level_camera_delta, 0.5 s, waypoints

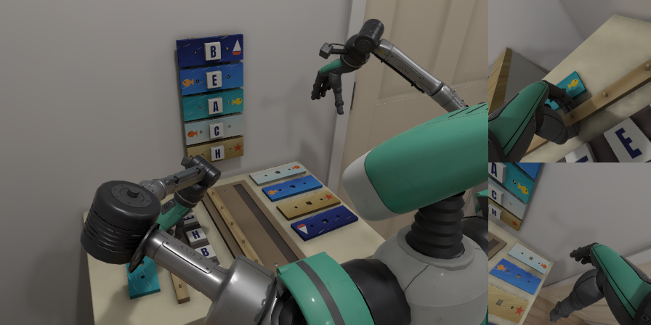R 227 383 959, 0 100 0, -41 0 91, 96, tips 15 -12 123, 21 106 124, 4 106 125, -13 107 122, -28 104 102. L -195 652 700, 1 100 0, 94 -1 35, 23, tips 15 -26 124, 24 -64 126, 6 -64 126, -10 -40 66, -21 -39 60. Base. Camera 1617, 0 51 86, 100 0 0

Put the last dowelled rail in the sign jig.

R500500500 L500487500500500500482t503469489i498514495m499514494r500500496l501498496 B500500500
